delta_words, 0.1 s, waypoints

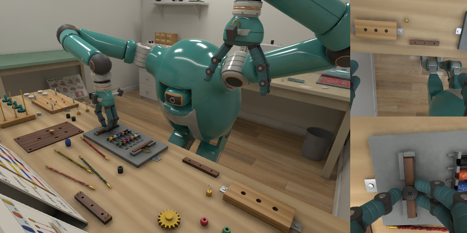R -249 394 756, -1 100 2, 79 2 -61, 17, tips 0 -18 144, 12 16 145, -12 16 145. L 154 140 525, 0 100 0, -80 0 60, 126, tips 0 75 145, 12 -74 147, -12 -74 147. Base. Camera 434, 2 42 91, 100 -4 0

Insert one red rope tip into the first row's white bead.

R right 1 up 29 near 5 open 3t500499501i500502501m500502501 B500500500
